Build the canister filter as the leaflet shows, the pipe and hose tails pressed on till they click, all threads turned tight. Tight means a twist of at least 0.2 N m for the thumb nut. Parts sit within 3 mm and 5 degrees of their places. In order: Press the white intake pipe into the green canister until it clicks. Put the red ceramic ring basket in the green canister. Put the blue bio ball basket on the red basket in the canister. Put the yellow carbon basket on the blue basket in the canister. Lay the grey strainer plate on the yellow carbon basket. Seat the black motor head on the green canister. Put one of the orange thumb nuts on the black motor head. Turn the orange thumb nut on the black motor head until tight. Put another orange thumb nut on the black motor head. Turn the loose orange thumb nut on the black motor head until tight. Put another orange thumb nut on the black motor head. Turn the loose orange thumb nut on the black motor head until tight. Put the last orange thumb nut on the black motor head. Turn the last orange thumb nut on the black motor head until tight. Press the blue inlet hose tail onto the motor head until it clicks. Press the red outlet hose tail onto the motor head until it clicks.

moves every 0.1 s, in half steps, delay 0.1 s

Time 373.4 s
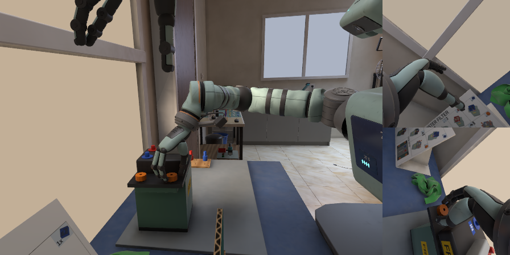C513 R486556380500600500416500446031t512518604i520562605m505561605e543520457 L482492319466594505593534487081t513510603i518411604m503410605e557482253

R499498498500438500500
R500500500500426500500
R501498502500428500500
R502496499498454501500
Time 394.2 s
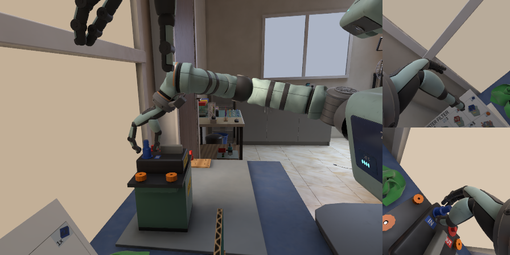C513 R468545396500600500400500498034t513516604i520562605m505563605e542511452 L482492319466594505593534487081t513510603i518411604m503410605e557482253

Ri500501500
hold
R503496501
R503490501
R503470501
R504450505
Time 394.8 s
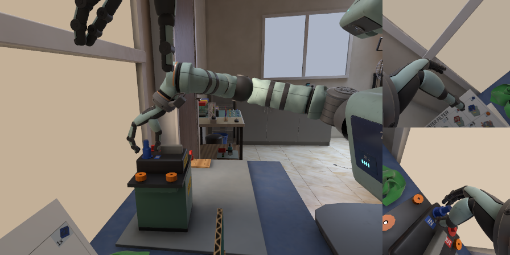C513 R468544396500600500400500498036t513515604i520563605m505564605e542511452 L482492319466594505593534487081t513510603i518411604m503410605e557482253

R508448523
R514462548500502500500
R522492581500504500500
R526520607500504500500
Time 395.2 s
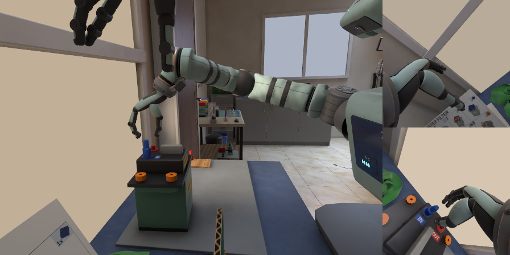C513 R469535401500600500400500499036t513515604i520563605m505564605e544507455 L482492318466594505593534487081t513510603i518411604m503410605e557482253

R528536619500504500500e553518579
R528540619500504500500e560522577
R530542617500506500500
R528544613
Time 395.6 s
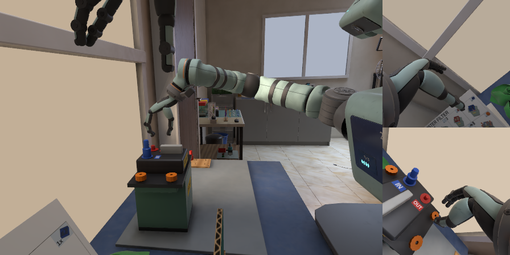C513 R475542426499600500400499502036t513515604i520563605m505564605e556511472 L482492319466594505593534486081t513510603i518411604m503410605e557482253

R528546611501504497500
R526546614501506497500
R526546614500506500500
R528546613500506500500
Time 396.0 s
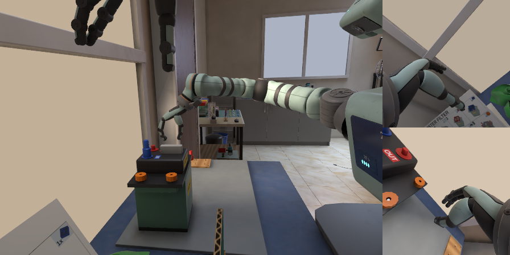C513 R481552451500600500400500506036t513515604i520563605m505564605e570516484 L482492319466594505593534486081t513510603i518411604m503410605e557482253

R528546613
R528544611500504500500
R528544611500506500500
R526546612502506499500
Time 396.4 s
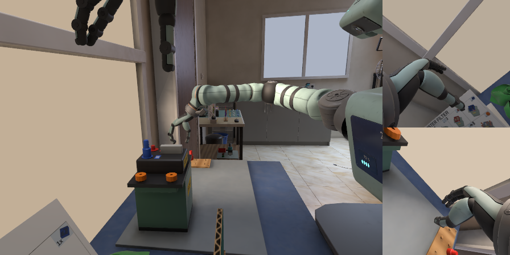C513 R486563476500600500400500509036t513515604i520563605m505564605e582519491 L482492319466594505593534486081t513510603i518411604m503410605e557482253

R526546612502506499500
R528544611
R528546613500504500500e505522502
R525542603500506500500e497524499
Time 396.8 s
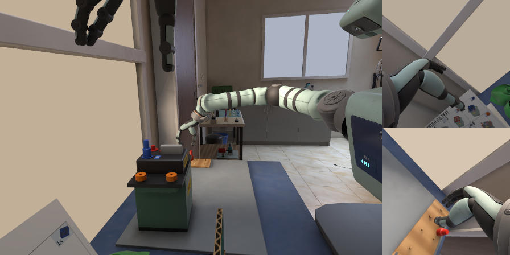C513 R492574502500600500401500513036t513515604i520563605m505564605e588523493 L482492319466594505593534486081t513510603i518411604m503410605e557482253

R517524562503504501500e491514499
R507506519e493504498
Re497506499
hold
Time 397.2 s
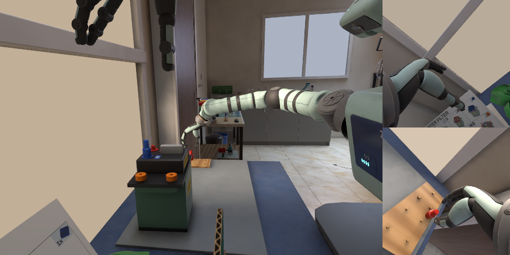C513 R495581517500600500401500515036t513515604i520563605m505564605e588525493 L482491319466594505593534486081t513510603i518411604m503410605e557481253

hold
hold
hold
R503496497
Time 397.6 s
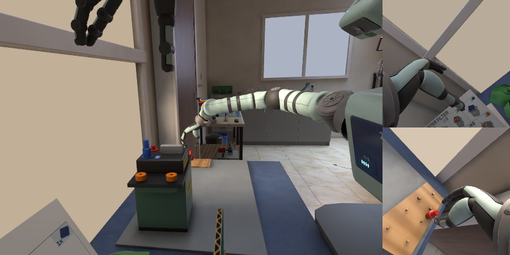C513 R495581516500600500401500515036t513515604i520563605m505564605e588526493 L482492319466594505593534486081t513510603i518411604m503410605e557482253

R502496495
hold
hold
hold
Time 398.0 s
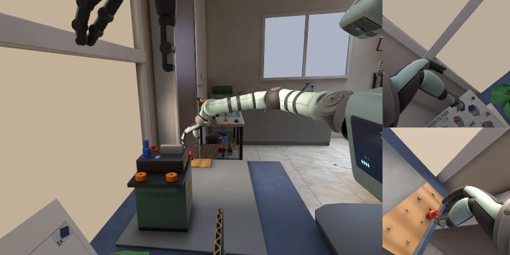C513 R495581516500600500401500515036t513515604i520563605m505564605e588526493 L482492319466594505593534486081t513510603i518411604m503410605e557482253

R499524498
R499552498
R499556498
R502544499
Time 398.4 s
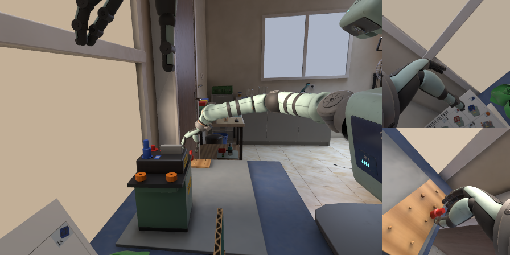C513 R495588516500600500401500515036t513515604i520563605m505564605e587529493 L482492319466594505593534486081t513510603i518411604m503410605e557482253

R502522499500500500500
hold
hold
hold
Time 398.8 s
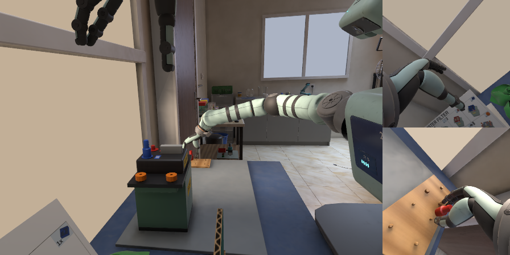C513 R495593516500600500401500515036t513515604i520563605m505564605e586532493 L482492319466594505593534486081t513510603i518411604m503410605e557482253

Rt500503500i500497500m500497500
Rt500505500i500495500m500495500
Rm500495500
Rt500504500i500495500m500495500
Rt500504500i500495500m500495500
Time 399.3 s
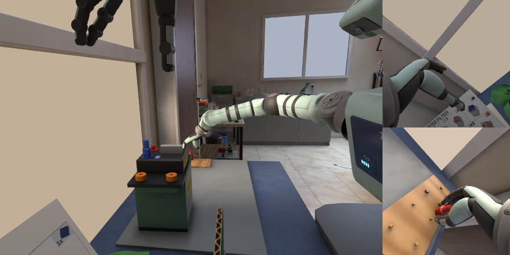C513 R495593516500600500401500515028t513519604i520559605m505560605e586532493 L482492319466594505593534486081t513510603i518411604m503410605e557482253

Ri500495500m500495500
Rt499504500i500495500m500495500
Rt499504500i500495500m500495500
Ri500495500m500494500
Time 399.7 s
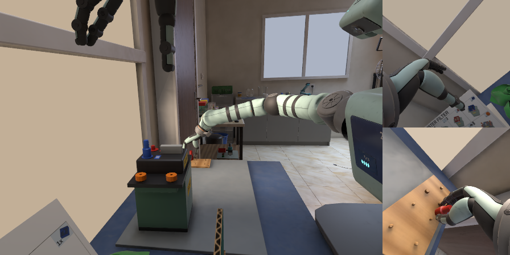C513 R495593516500600500401500515019t513522604i520554605m505554606e586532493 L482492319466594505593534486081t513510603i518411604m503410605e557482253

Rt500499500m500500499
Rt501508498i499497499m500496498
Rt502517495i499495497m500494496
R501492497t503523493i498492497m499490496
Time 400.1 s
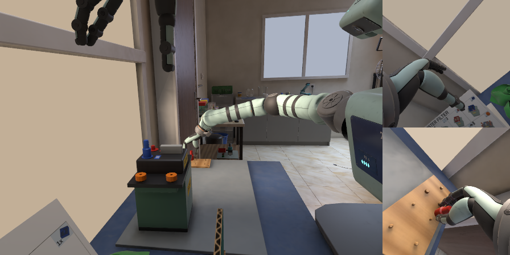C513 R495593516500600500401500515017t512522605i520551606m505552605e586532493 L482492319466594505593534486081t513510603i518411604m503410605e557482253

R501466491t502518494i499493497m499492496
R499438479i498492498m499491497
R489426443i498491497
R480428405
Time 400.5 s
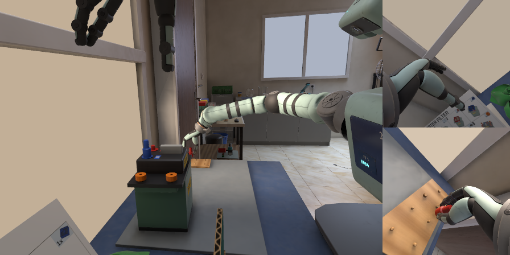C513 R494587514500600500401500515014t513525604i520551605m505552605e587529493 L482492319466594505593534486081t513510603i518411604m503410605e557482253

R476432388e487466494
R475434384t501519493i499490496m500489495e478472491
R475434384e468482488
R476436386e461484484
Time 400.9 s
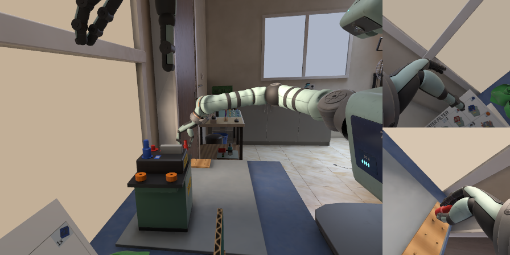C513 R489572491500600501401500515014t513525604i520551605m505552606e586521492 L482492319466594505593534487081t513510603i518411604m503410605e557482253

R476434386i498491497
R475434384
R475434384
R475434384
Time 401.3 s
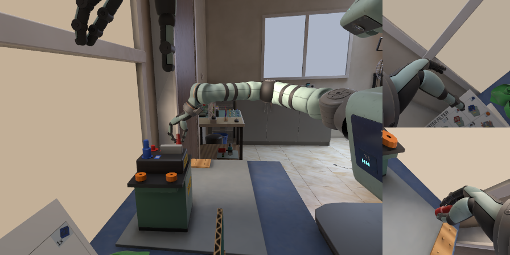C513 R483558466500600500401500515014t513525604i520551605m505552605e577517488 L482492319466594505593534487081t513510603i518411604m503410605e557482253

R476436386500498500500
R476438386
R476448381
R474462376
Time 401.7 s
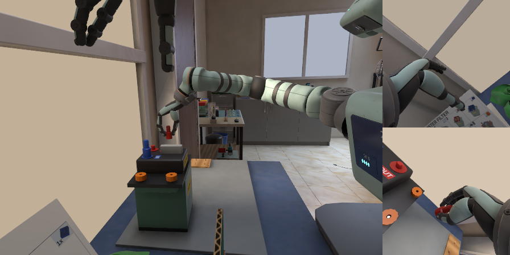C513 R477545441500600501401500515014t513525604i520551605m505552605e562512478 L482492319466594505593534487081t513510603i518411604m503410605e557482253

R473480372
R474496382
R485500427
hold
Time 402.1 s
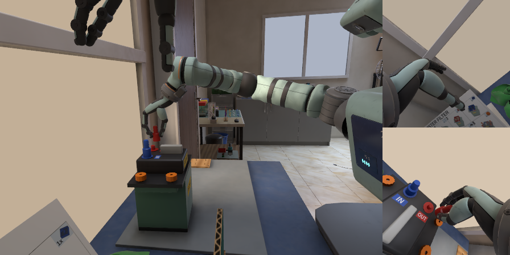C513 R470540412501600501401501514014t513525604i520551605m505552605e546509459 L482492319466594505593534487081t513510603i518411604m503410605e557482253

hold
hold
hold
R502498499
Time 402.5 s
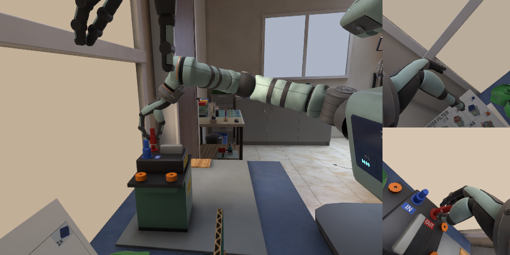C513 R470540411500600500401500515014t513525604i520551605m505552605e547509459 L482492319466594505593534487081t513510603i518411604m503410605e557482253

hold
R501498502
hold
hold
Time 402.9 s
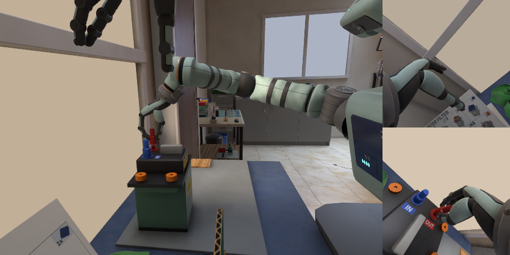C513 R470541411500600500401500514014t513525604i520551605m505552605e546509459 L482492319466594505593534487081t513510603i518411604m503410605e557482253

hold
hold
R502502499
R502504499
R504506501
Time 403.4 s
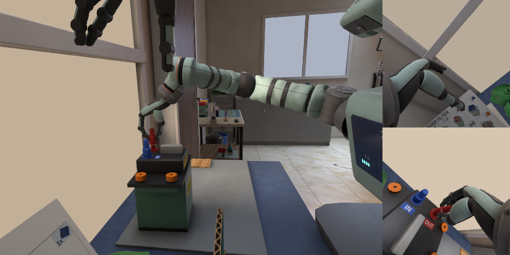C513 R470541411500600500401500514014t513525604i520551605m505552605e546509459 L482492319466594505593534487081t513510603i518411604m503410605e557482253

R504506501
R503504501
R503506501
R503506501
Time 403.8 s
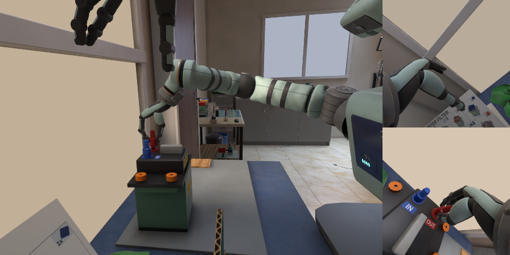C513 R470542411500600500401500514014t513525604i520551605m505552605e546510460 L482492319466594505593534487081t513510603i518411604m503410605e557482253

hold
hold
R501498502
R503492501
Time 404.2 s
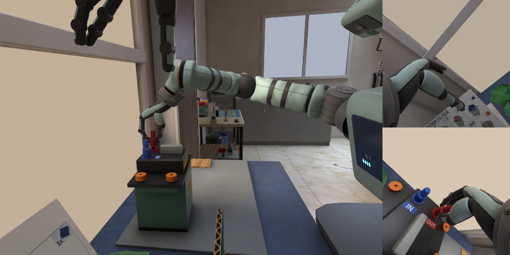C513 R470542411500600500401500514014t513524604i520551605m505552605e546510460 L482492319466594505593534487081t513510603i518411604m503410605e557482253

R503492501
hold
hold
hold
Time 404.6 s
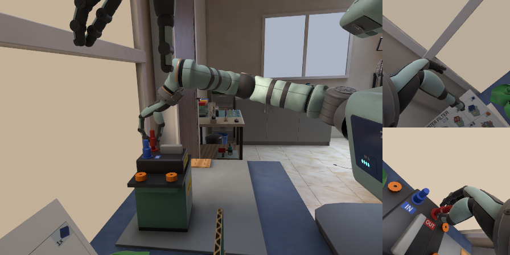C513 R470542411500600500401500514014t513524604i520551605m505552605e546510459 L482492319467594505593534487081t513510603i518411604m503410605e557482253

hold
hold
R503496501
hold
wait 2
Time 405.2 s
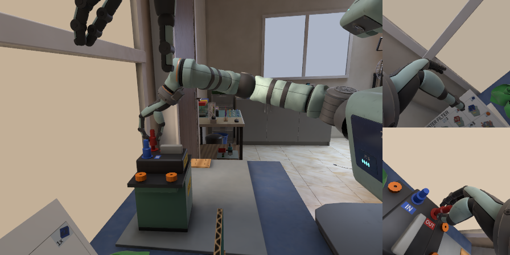C513 R470541411500600500401500514014t513524604i520551605m505552605e546509459 L482492319466594505593534487081t513510603i518411604m503410605e557482253

R501496502
R501498502
R500500500t500519494m500490496
R502504499
R503506501
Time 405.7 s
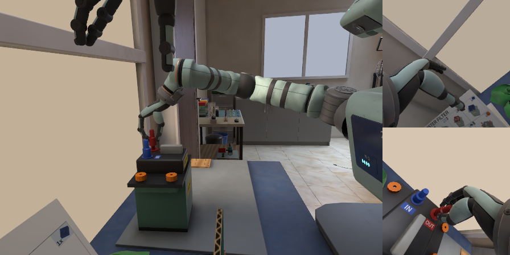C513 R469542411500600500401500514014t512524604i520551605m506552605e546510459 L482492319466594505593534487081t513510603i518411604m503410605e557482253

R503504501
hold
R504498501
Rt503520493
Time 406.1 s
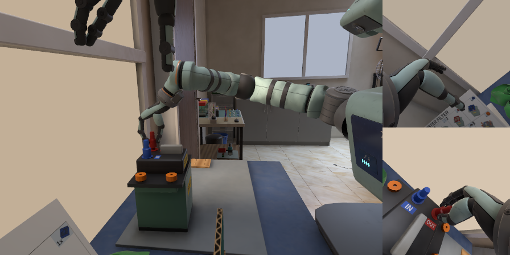C513 R470543411500600500401500514015t511524604i520550605m506552605e546510459 L482492319466594505593534487081t513510603i518411604m503410605e557482253

hold
R502498499t504523491i498490496m499488494
R502500499t504527489i498488495m498486493
R503504501t505528488i498487495m498485493
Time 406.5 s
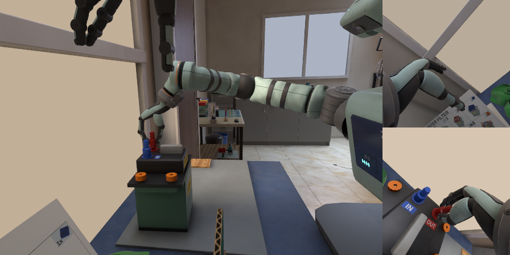C513 R470543411500600500401500514014t511524604i520550605m506552605e546510460 L482492319466594505593534487081t513510603i518411604m503410605e557482253

R503504501
R503504501e500500500
R503506501
R503510501t502524491i497489496m501487494
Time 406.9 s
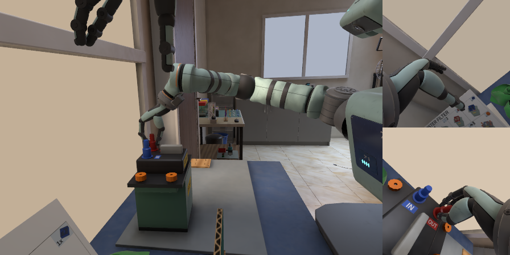C513 R470545411500600500401500514013t513525604i521550605m503552605e546511460 L482492319466594505593534487081t513510603i518411604m503410605e557482253

R500514500t502525489i497488495m501486493
R498520501t502527489i497487495
R498526501
R498530501
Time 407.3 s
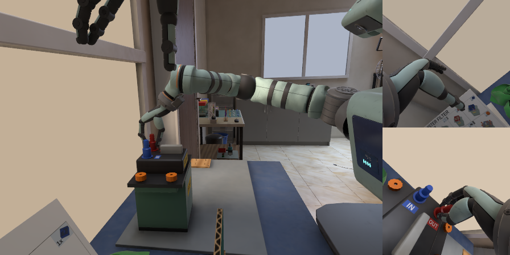C513 R469546411499600500401499515013t513525604i520549605m504551605e546511460 L483491319466594505593534487081t513510603i518411604m503410605e557482253

hold
hold
R501512502
R503498503
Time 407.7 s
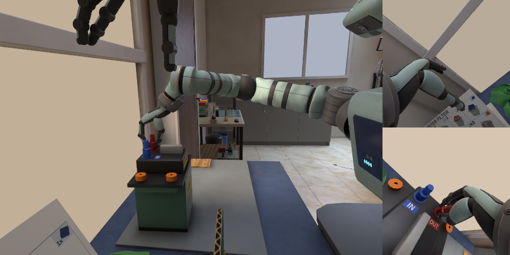C513 R469546411499600500401499515013t513525604i520548604m504551604e546512459 L483492319466594505593534487081t513510603i518411604m503410605e557482253

R503492503
R504490501t503528488i497489495
hold
hold
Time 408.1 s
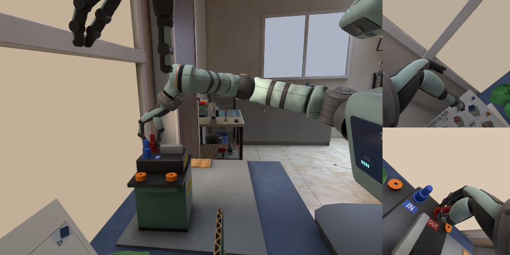C513 R469545411500600500401500515013t513524604i520549605m504551605e546511460 L482492319467594505593534487081t513510603i518411604m503410605e557482253

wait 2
Rt502522492i498491496m500489495
Rt501508498i500497499m500496499
Rt500499500i500501500m500501500
Rt500499500i500501500m500501500
R503492501t500498500i499502500m500502500
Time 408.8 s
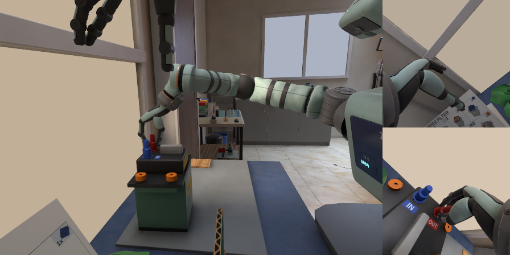C513 R470545411500600500401500514017t513523604i520551605m504553606e546510460 L482492319466594505593534487081t513510603i518411604m503410605e557482253

Rt500498500i500502500
Rt500495500i500506500m500505500
Rt500492500i500512500m500509500
Rt500493500i500510500m501508500
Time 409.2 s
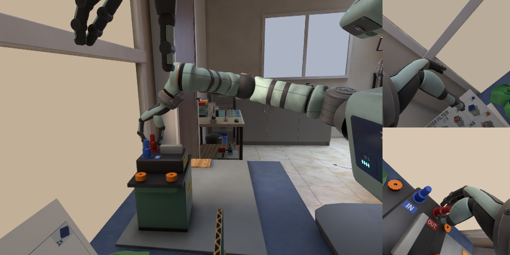C513 R470544411500600500401500515023t513520604i520555605m504556605e546510460 L482492319466594505593534487081t513510603i518411604m503410605e557482253

Rt500496500m501506500
hold
R504498501
hold
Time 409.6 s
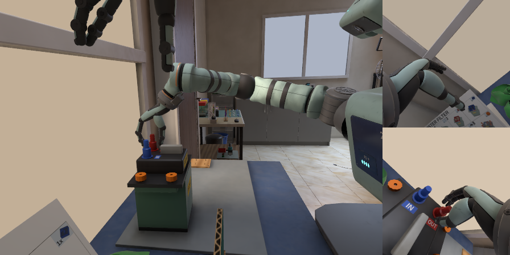C513 R470544411500600500401500514036t513515604i520564605m505564606e546510460 L482492319466594505593534487081t513510603i518411604m503410605e557482253

hold
R503492501
R503470501
R503448501
R504436505
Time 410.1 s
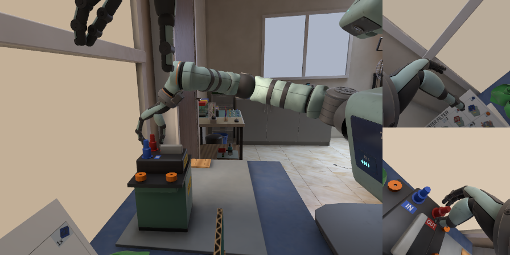C513 R470542411500600500401500514037t513515604i520564605m505564606e546509459 L482492319466594505593534487081t513510603i518411604m503410605e557482253

R507436514
R515448544
R525466574
R531478591
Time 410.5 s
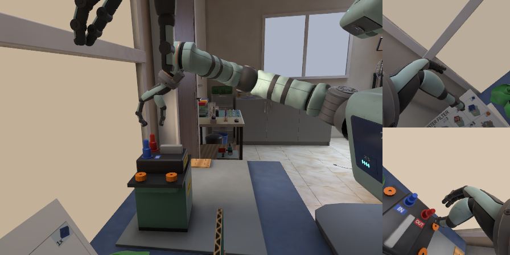C513 R471530415500600500401500515037t513515604i520564605m505564606e549504461 L482492318466594505593534487081t513510603i518411604m503410605e557482253

R531480597
R531482595
R529482585
R519490550
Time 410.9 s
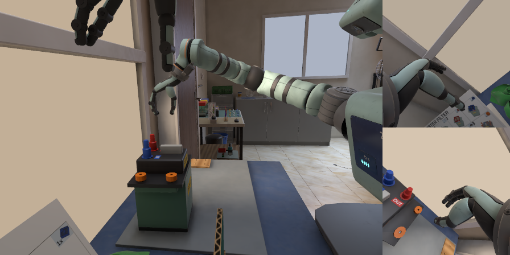C513 R477526436500600500401500514037t513515604i520564605m505564606e560504473 L482492319466594505593534486081t513510603i518411604m503410605e557482253

R508494516
hold
hold
hold
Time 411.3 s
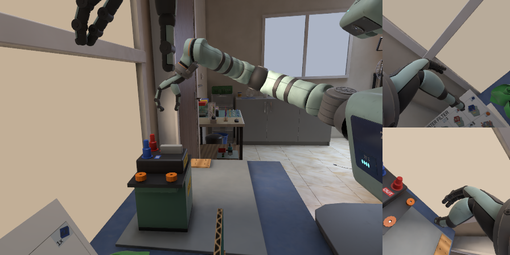C513 R479525443500600500401500514037t513515604i520564605m505564606e563504476 L482492319466594505593534487081t513510603i518411604m503410605e557482253

hold
hold
R504496499
hold
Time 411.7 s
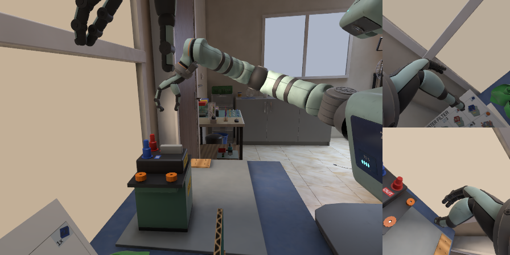C513 R479525443500600500401500515037t513515604i520564605m505564606e563504476 L482492319466594505593534486081t513510603i518411604m503410605e557482253

hold
hold
hold
hold
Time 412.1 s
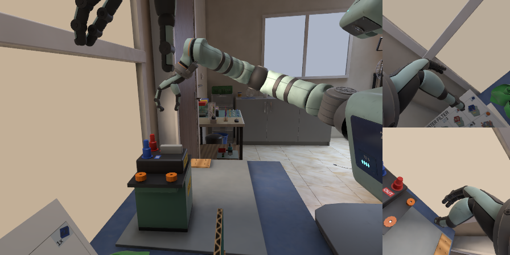C513 R480525442500600500401500514037t513515604i520564605m505564606e563504476 L482492319466594505593534487081t513510603i518411604m503410605e557482253

done
